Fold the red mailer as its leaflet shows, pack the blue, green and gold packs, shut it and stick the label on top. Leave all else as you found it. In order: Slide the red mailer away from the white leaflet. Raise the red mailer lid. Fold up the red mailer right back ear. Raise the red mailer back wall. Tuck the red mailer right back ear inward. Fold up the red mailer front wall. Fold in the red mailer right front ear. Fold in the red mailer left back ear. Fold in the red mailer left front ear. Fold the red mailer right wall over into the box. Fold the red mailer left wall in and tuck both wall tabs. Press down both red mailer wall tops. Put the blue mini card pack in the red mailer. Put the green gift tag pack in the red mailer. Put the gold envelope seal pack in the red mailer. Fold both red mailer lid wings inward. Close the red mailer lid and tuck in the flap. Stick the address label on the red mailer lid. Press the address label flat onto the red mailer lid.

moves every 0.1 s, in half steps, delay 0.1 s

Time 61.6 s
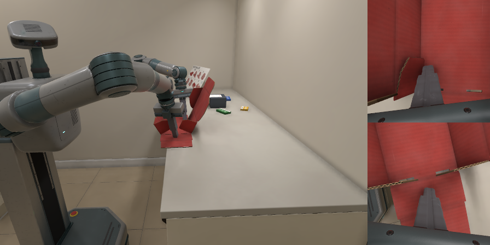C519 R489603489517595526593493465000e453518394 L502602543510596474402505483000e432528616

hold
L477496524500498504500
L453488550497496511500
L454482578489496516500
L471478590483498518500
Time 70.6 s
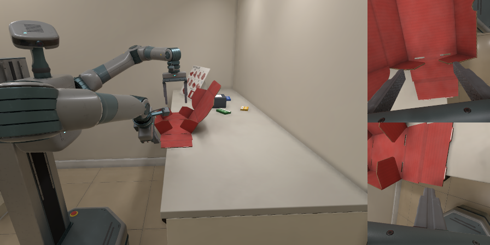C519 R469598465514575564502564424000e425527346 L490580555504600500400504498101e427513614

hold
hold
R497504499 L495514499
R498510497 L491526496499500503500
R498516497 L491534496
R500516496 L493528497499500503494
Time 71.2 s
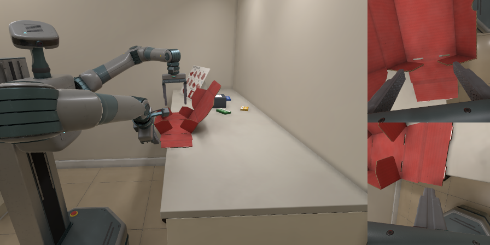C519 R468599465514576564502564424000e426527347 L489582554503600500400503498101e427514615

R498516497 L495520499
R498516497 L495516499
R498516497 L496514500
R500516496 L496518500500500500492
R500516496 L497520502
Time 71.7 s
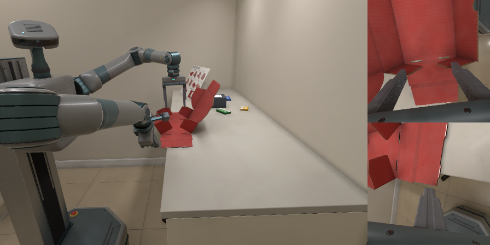C519 R468603464514575564502565424000e426530346 L489585554502600500400502498086e428515615

R499516498 L497522502500500500488
R499516498 L496524500
R499516498 L496524500502500499489
R501516497 L496528500
R501516497 L496526500500500500490
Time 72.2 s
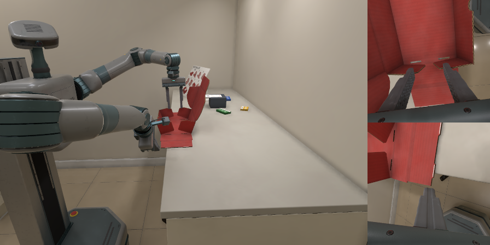C519 R469607463514575564502565424000e426532346 L489587554503600500400503498060e428516615

R501516497 L496530500
R501516497 L495528503499500503490
R502516499 L495532503499500505500
R504514500 L495530503500500507486
R505514501
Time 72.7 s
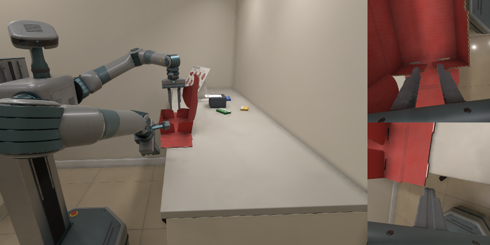C519 R469610462514575564502565424000e427534345 L488589554502600500400502498024e428517616

R508514502
R505510501
hold
hold
hold
hold
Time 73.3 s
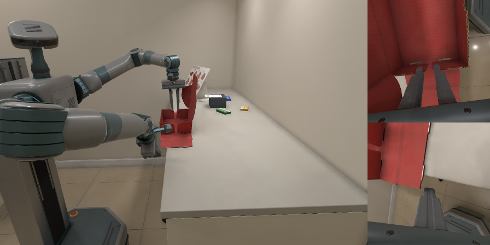C519 R470613462514575564502565424000e428536346 L489589554504600500400504498022e428518616

hold
R502498503
Re504492507
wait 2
L494522501
hold
R501500502
R518500503
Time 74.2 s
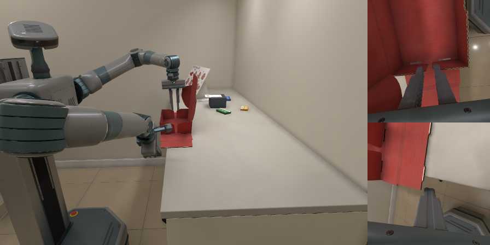C519 R470613463514575564502565424000e428534347 L489589554504600500400504498022e428518616

R533494503
R534470502
R524440504
R511414510
R504402521
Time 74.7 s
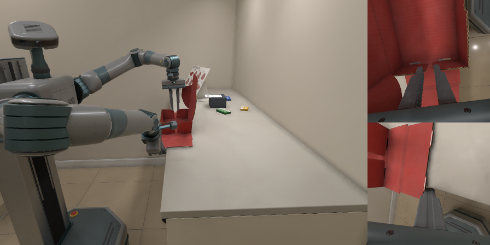C519 R475609463514576564502564424000e429534348 L489589554504600500400504497022e428518616

R500402535e505446523
R499408545500500500528
R499414559498498501500
R501426570500498504539
R503444582500494507500
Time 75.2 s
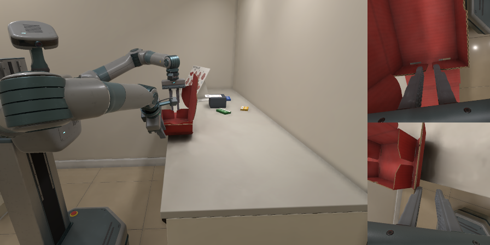C519 R476589470514576564502564423028e429523352 L489589554504600500400504497022e428518616

R508462586500492512510
R510472590499490510500
R511480591501492509500
R510498593499496505500
R509518591496498505500e548490590
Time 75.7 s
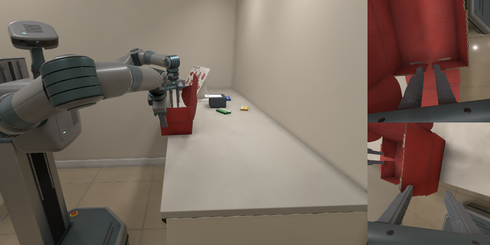C519 R477580488505577564502564423066e440518368 L489589554504600500400504497022e428518616

R508536568483498503500e542480596
R507542542471498502489e533466600
R507540519459498502500e523454603
R506538506456498501500
R504524500468500501500
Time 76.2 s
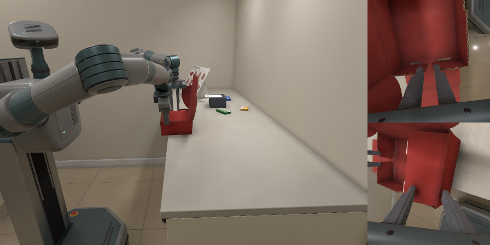C519 R479586501501585552502552415055e449512388 L489589554504600500400504497022e428518616

hold
hold
hold
hold
hold
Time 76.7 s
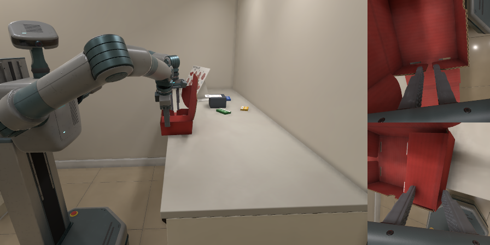C519 R479588501501592540502540408055e450508397 L489589554504600500400504498022e428518616

R503518498486498499500
R507534496471498499500
R507548496460498499500
R506548494458500497492
R502540492466500498500
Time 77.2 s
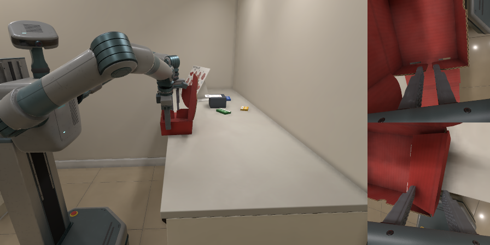C519 R480594501500597525503525403055e451507405 L489589554504600500400504497022e428518616

R500530493477500497485
R499522491483500499500
R499520491486500499495
R500516488486500499500
R500512488486500499492
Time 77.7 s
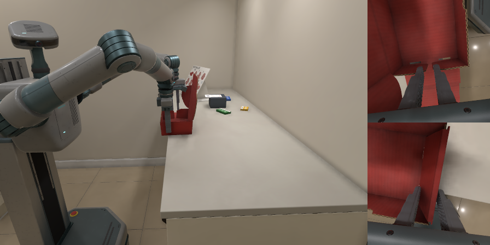C519 R480600499501600508503508400034e451505418 L489589554504600500400504497021e428518616

R502506487487500498500
R502504487488500500500
R502504487
R500504488495500499482
hold
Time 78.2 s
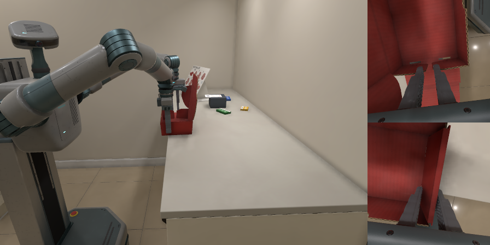C519 R480600498502600502503502400024e451504422 L489589554504600500400504498022e428518616

hold
hold
R500506496496500500492
R500506496496500500492
R498506501498500501495
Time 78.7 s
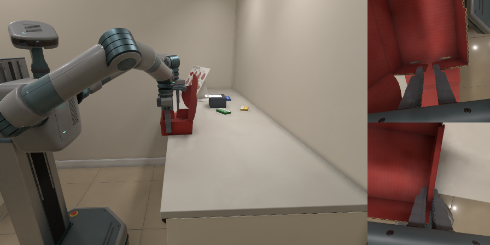C519 R480600497502600501503501400009e451504422 L489589554504600500400504497022e428518616

R499506503498500501495
hold
hold
R499508503 L496498500
R499510503 L496470500501500509505e507482484
R499512503 L501428502501492509500e503460475
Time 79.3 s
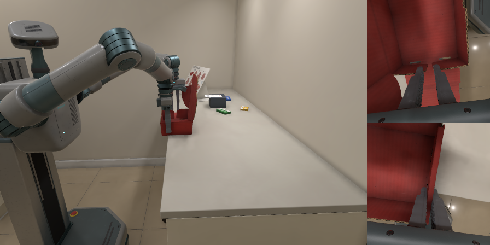C519 R480600497502600500503499400009e451503423 L489589554503600500400503497022e428518616

R498514501 L508390502501482506503
R497516499 L512368500501476506500
R497518499 L514368501503474505505
L515374502503472505500
R498520501 L519386505502468503509
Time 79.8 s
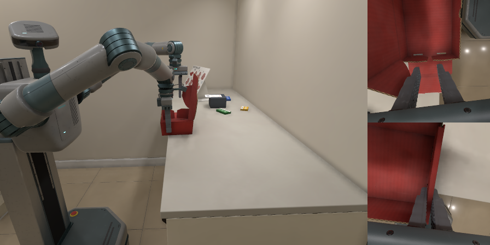C519 R481600497502600500503499400009e451503423 L490571555499600500401499487035e428508610

L527414507503456505500e512456451
L536444509504444507509
L540472508505434509500
L543488509505432509509
L544498511504432507500
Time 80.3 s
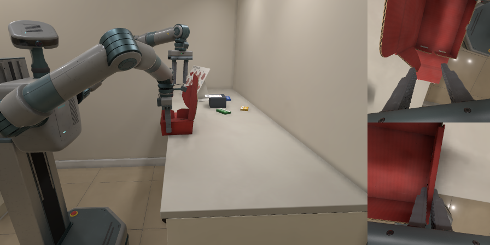C519 R481600497502600500503499400009e451503423 L496551556494600501410495457053e430499600

L541504510504436507500
L529504506503454505500
hold
hold
hold
